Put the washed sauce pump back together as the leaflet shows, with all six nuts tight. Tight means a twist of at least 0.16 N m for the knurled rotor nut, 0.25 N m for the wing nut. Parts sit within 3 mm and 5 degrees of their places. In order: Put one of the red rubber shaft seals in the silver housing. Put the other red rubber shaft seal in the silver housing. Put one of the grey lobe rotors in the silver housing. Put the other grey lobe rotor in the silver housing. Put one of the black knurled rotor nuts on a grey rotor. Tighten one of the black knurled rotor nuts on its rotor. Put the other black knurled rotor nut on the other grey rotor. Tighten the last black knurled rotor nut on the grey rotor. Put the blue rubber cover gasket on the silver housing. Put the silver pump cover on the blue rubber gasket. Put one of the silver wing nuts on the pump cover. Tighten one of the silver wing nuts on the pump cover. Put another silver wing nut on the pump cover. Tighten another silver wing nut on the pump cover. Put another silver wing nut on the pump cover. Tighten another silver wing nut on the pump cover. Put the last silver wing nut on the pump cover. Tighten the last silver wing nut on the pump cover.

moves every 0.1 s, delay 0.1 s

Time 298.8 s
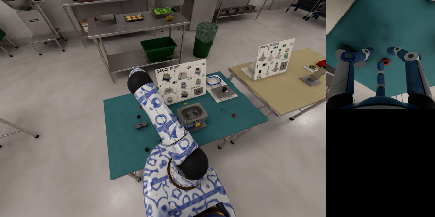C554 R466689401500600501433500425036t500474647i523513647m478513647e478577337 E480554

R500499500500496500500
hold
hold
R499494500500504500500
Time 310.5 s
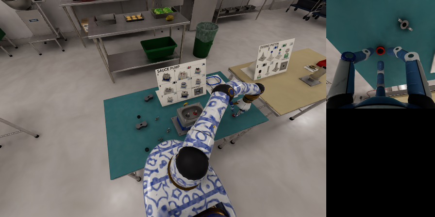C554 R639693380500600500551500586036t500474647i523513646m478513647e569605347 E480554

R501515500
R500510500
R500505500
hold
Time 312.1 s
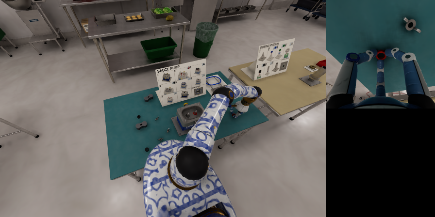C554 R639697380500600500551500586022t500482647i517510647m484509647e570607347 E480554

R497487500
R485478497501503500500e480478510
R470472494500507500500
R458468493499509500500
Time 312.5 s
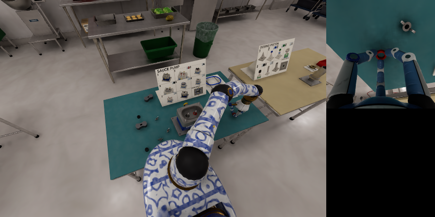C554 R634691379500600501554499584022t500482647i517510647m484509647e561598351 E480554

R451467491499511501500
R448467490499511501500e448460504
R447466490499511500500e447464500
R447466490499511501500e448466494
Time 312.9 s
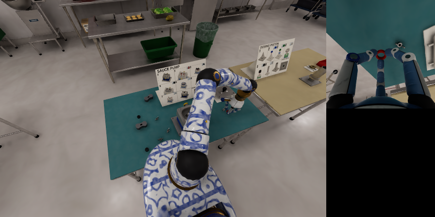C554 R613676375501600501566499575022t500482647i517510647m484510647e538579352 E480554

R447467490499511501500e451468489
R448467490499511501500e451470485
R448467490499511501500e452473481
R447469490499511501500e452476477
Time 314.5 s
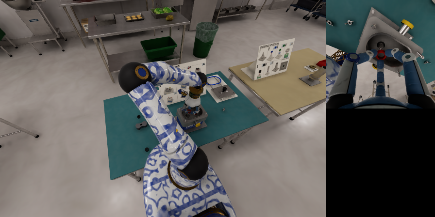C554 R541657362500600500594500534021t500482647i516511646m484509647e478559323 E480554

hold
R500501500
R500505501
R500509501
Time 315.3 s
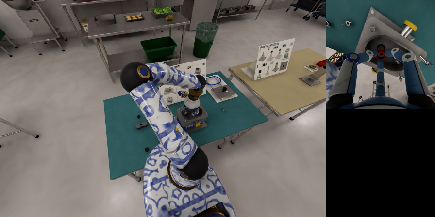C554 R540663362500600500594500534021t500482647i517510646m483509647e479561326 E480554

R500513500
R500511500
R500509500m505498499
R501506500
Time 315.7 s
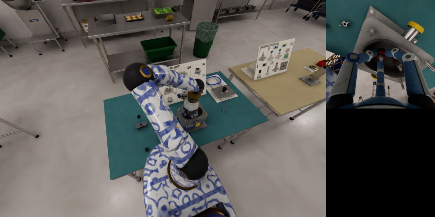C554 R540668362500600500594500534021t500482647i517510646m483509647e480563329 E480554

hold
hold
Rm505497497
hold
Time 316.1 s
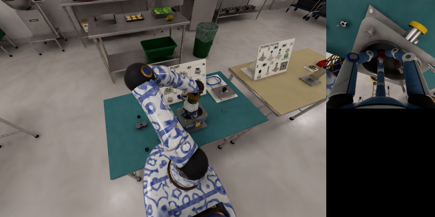C554 R541669362500600500594500534021t500483647i517510646m484510647e480563329 E480554

Rt500502500i498499500m502498499
Rt500501500i499500500m500500501
Rt500499500i501500500m499501501
Rt500498500i502501500m499501500
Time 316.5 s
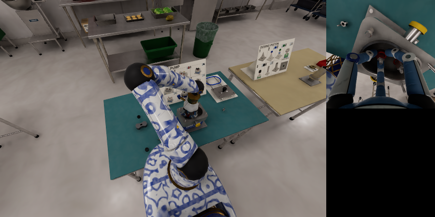C554 R541669362500600500594500534023t500482647i517511647m483510648e480563329 E480554

Rt500497499m498501499
Rt500497500i503502500m497501500
R500500500t500498500i504502500m497502500
Rt500498500i505502500m496502500
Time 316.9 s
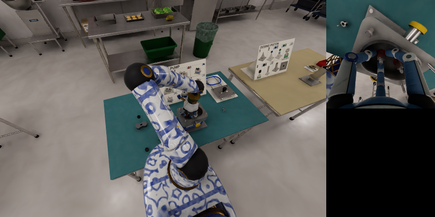C554 R541669362500600500594500534025t500480646i517511646m482511647e480563329 E480554

Rt500497500
Ri506502501m495502501
R500497500i507503501m494502501e496503499
R500492500t500497501m493503502e496500497
R500486500i507502502
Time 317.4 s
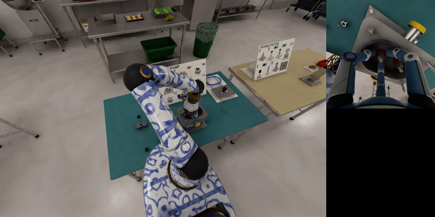C554 R541667362500600500594500534031t500477646i520513645m480512647e479563328 E480554

R500479500t500501500m495501501
R498476501499498500500t500501500i499499501m500499500
R495475504499496500500i496498500m503499499
R483476514500490500500i495497500m504499499
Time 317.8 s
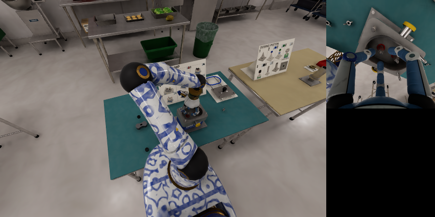C554 R539657363500600500593500537034t500477647i523513647m477513648e478559323 E480554

R467479528500482500500m503499499e488498485
R457483536500477500500e487504490
R453488539500476500500
R453491540500475500500
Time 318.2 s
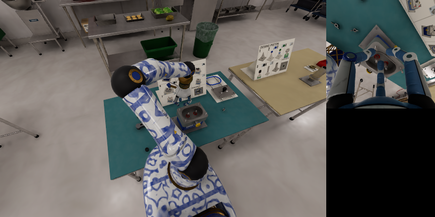C554 R522649377501600500577500564030t500477647i520511647m480512647e473559318 E480554

R453492540500475500500
R452492541500476501500e497511509
R452491541500476501500e498513513
R452492541501475501500e501514516
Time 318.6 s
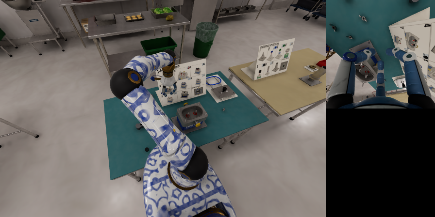C554 R501645395501600499547500588030t500477647i520511647m480512647e472564321 E480554

R452492541501475501500e504516519
R452492541501475501500e506520524
R453493541500475502500e511524528
R458506536500475502500e512529530
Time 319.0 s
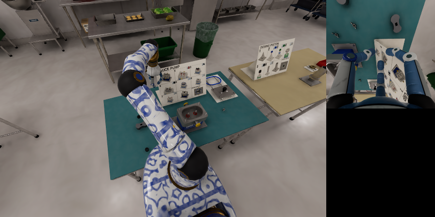C554 R479641413502600499511501599030t500477647i520511647m480512647e475573332 E480554

R467528529501473502500
R477547520501473502500
R486558513501474501500
R491562509501475501500
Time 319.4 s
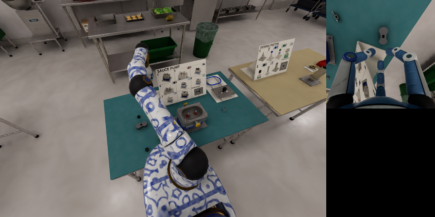C554 R468659422501600499470501596030t500478647i520511647m480512647e477588342 E480554

R493563508500476501500
R494555507500479501500e504535510
R496543505501484501500e502528507
R498527502501490501500e501517504
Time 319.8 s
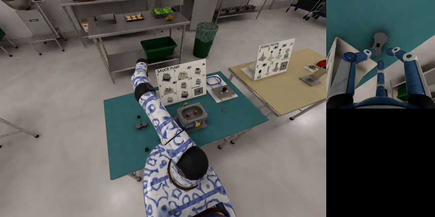C554 R465683424501600500442501582030t500478647i520511647m480512647e479603346 E480554

R500512501
hold
R500500500500500501500
hold
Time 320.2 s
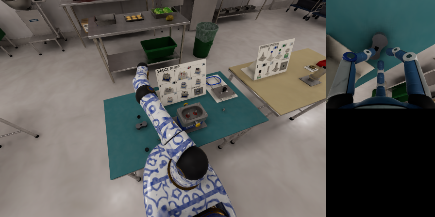C554 R465686425500600500439500580030t500478647i520511647m480512647e479605347 E480554

Rt500485500i492496500m507495501
hold
Rt500484500i492495500m508495500
Rt500489500m506497499
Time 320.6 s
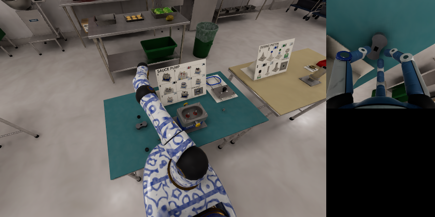C554 R465686425500600500439500580030t500462647i513508647m486508648e479605347 E480554

hold
Ri499499499
hold
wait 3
R499504501500498500500
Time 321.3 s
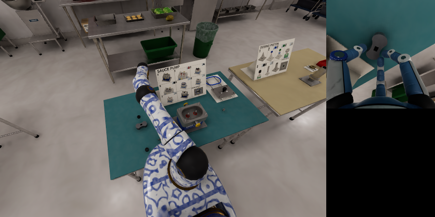C554 R465686425500600500439500580029t500456647i510505646m490506647e479605347 E480554

R498508503500496500500
R499514503500495500500
R499517502500495501500
R499514501
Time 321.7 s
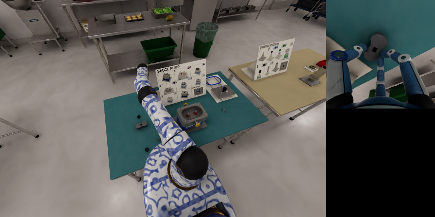C554 R464691426500600500435500576029t500456647i510505646m490506647e481610349 E480554

R500510500
R500505500
hold
R500500500
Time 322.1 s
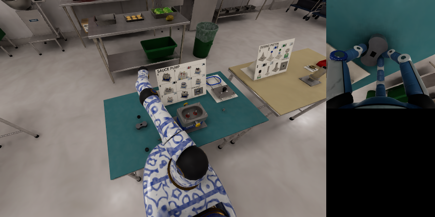C554 R464694426499600500434500575029t500456647i510505646m490506647e482612349 E480554

hold
Rt500512500
Rt500517500
Rt500516500
Rt500517498
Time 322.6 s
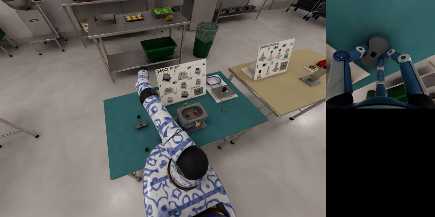C554 R464694426499600500434500575025t500464648i510507647m490507647e482612349 E480554

Rt500520496i499497500m500497499
Rt500522494i499494500m499494498
Rt500524492i499490499m499490497
Rt500526489i499485497m499486496
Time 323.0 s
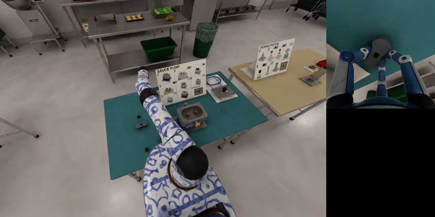C554 R464694426499600500434500575024t500469649i510511648m490511647e482612349 E480554

Rt500527488i498484495m501485495
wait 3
R500493500
R500484500501501500500
R501469500501505500500
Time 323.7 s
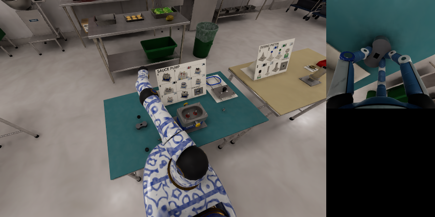C554 R464693425499600500434500575023t500470648i509510647m490510646e481609348 E480554

R503453498500510500500
R505442496500516500500
R508437495499520499500e497466489
R509435494499522499500
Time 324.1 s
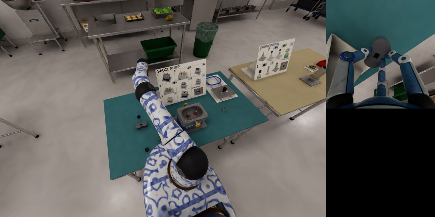C554 R465672425499600501449499586023t500470648i509510647m490510646e479594345 E480554

R509435494499523500500
R511435494500523500500
R514438492500523499500
R526454483499524499500e498470483
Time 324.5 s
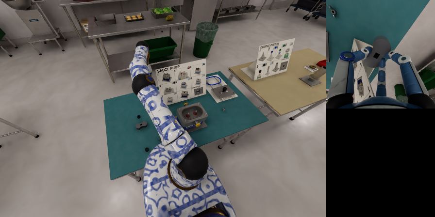C554 R470644422499600501482499598023t500470648i509510647m490510646e481580340 E480554

R541473474499525500500e491468474
R549492469500525500500
R552505466499523500500
R553510466499522499500
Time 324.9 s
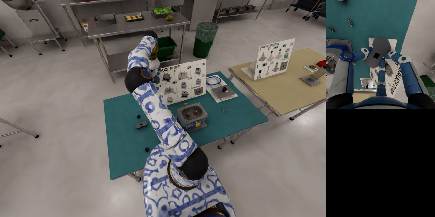C554 R488636411499600501519499598023t500470648i509510647m490510646e477566329 E480554

R554511466499523499500e499487487
R554511466499523499500
R553511467499523499500
R554511467499523499500
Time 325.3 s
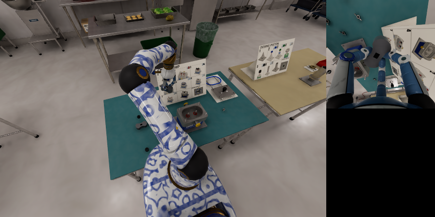C554 R511642396499600501552500586023t500470648i509510647m490510646e478560324 E480554

R554511467499522499500e507497504
R553511467499522499500e508500508
R553511467499523499500e512500511
R554511466499523499500e516501514
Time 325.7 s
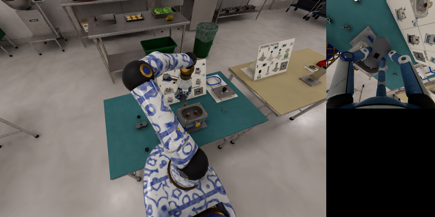C554 R535647382499600501578500563023t500470648i509510647m490510646e483559326 E480554

R552511468499522499500e519502516
R540510475499517500500e517504515
R527509482499512500500e513505512
R514505491499506499500
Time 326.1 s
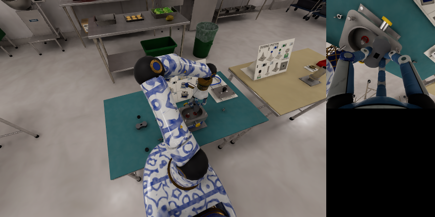C554 R554653369499600500593501537023t500470648i509510647m490510646e490560333 E480554

R505500497500502499500
R500498500
hold
hold
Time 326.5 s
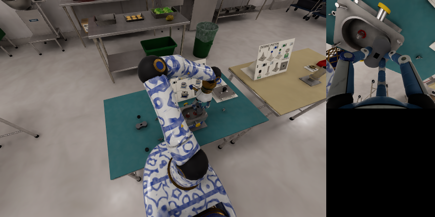C554 R557654368499600500594500534023t500470648i509510647m490510646e490560333 E480554

hold
R500502499
R499506499499501500500
R499506500
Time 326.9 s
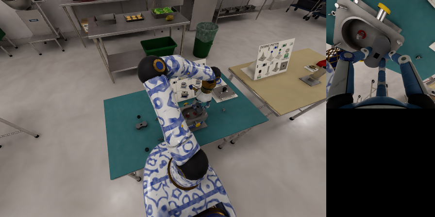C554 R557655368500600500594500534023t500470648i509510647m490510646e490561334 E480554

R500505500
R500505499
R500504499
R500503500
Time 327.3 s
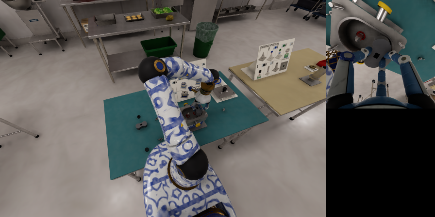C554 R556658368500600499594500533023t500470648i509510647m490510646e490562335 E480554

R500504500
R500505500
R500505499
R500502499
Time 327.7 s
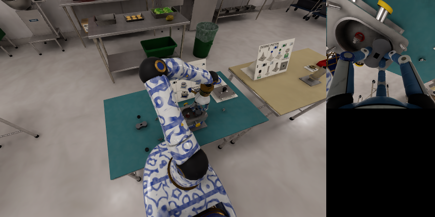C554 R557661368500600499594500533023t500470648i509510647m490510646e491563336 E480554

hold
hold
R500503500
R500508500
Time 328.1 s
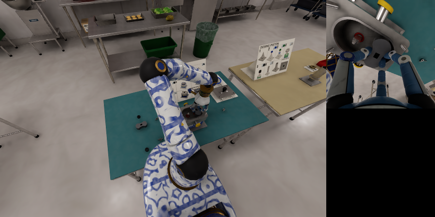C554 R557662368500600500594500533023t500470648i509510647m490510646e491564337 E480554

R500510500
R500508499
R500503499
Rt500507498m499495501
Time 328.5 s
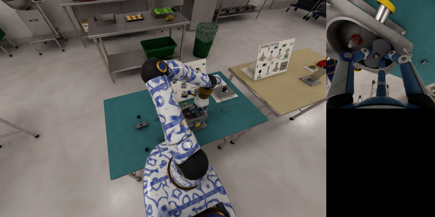C554 R557666368500600500594500533022t500470648i509510647m491510646e492565338 E480554

Rt500512496i499488497
Rt500517493
Rt500523490i499489497
R500501500t500527488
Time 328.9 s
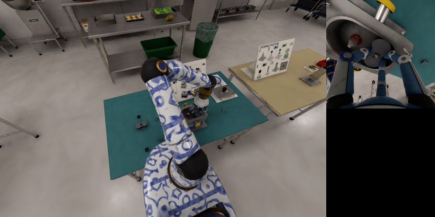C554 R557666368500600500594500533023t500469648i509510647m491511648e492565338 E480554

Rm499494500
hold
R501501501
hold
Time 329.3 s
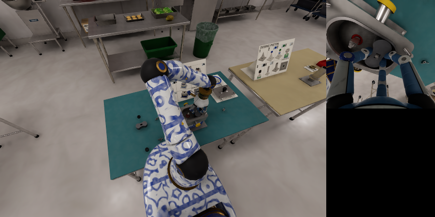C554 R556666368500600500594500533023t500471647i509511647m491512648e492565338 E480554

hold
Rt500484500
Ri503490499m499493500
Rt500484499m498495500
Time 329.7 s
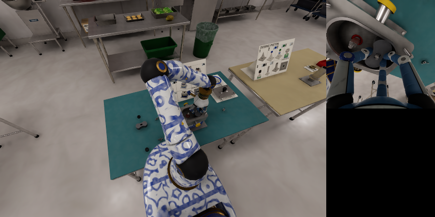C554 R557667368500600500594500533022t500465647i507507646m492510648e492565338 E480554

Rt500484498i504495500m497498501
Rt500494499i505495500m497497501
Rt500499500i505495501
hold
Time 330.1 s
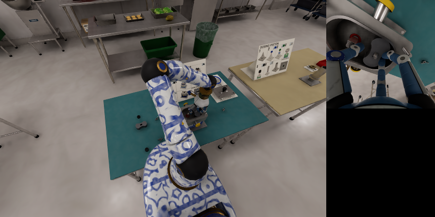C554 R557667368500600499594500533032t500449646i508506646m492508648e492565338 E480554

hold
hold
R499499500
R500496501t500501500
R500488501m498497500e498498497
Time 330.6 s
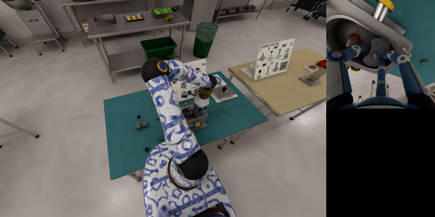C554 R557666368500600499594500533031t500451646i508506647m492507648e492565338 E480554

R499479500i503495500m500496500
R497473499i500494498
R494472499500497500500t500501500i500496499m500498500
R476479498500487500500t500502500
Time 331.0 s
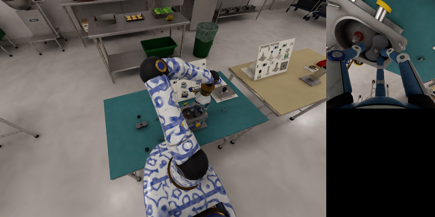C554 R557656368500600500594500534030t500452646i511501646m491504649e490560333 E480554

R455487497500478500500e473485467
R441493495500473500500t500502500e469488462
R436498494499472500500e471489458
R435500495499472500500e476491458
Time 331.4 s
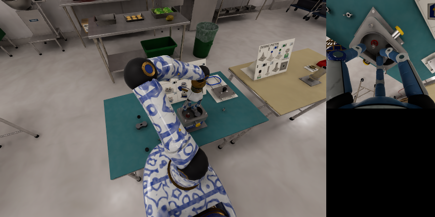C554 R536652366500600500577500564029t500454646i512499646m490503648e478554316 E480554

R434502495499472501500e480493461
R435511495500472501500e483498469
R439521495500471501500e485502478
R442529495500471501500e486507487
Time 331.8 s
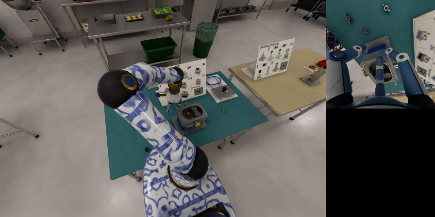C554 R507655364501600500543500590029t500455646i512499646m490503648e469553302 E480554

R444534496500472501500e486511493
R444536496500472501500e485514496
R444536496500472501500e484517498
R444536496500472501500e484519499
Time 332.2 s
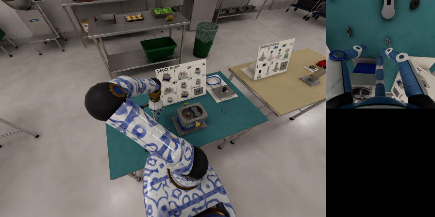C554 R481670361501600500500500600029t500455646i512499646m490503648e462560299 E480554

R447535496500473501500e484521500
R457528496500478502500e487518501
R468521497500484502500
R483511499500492501500
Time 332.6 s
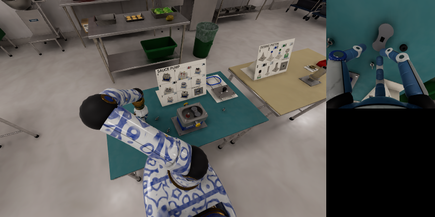C554 R461684359501600499464501593029t500455646i512499646m490503648e455569298 E480554

hold
R500500500
hold
Ri498507500m500503498
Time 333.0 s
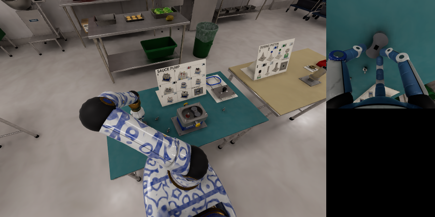C554 R458686359500600499460501592029t500455646i512499646m490503648e455569299 E480554

hold
Ri499505500
hold
hold
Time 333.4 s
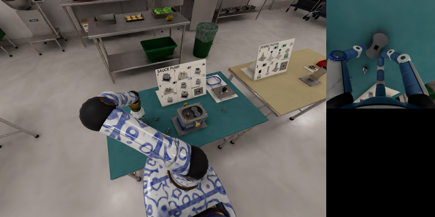C554 R458686359500600499460501592029t500455646i510506646m490506647e455569299 E480554

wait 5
R499504501
R499509502501501501500
R499515502
R499518501
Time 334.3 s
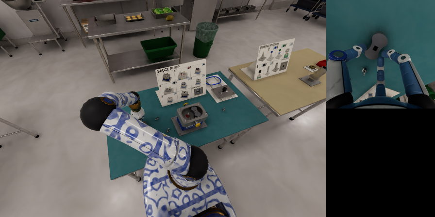C554 R457689360500600500461500592029t500455646i510506646m490506647e454571300 E480554

R499515501500501500500
R500510501
R501505500
hold
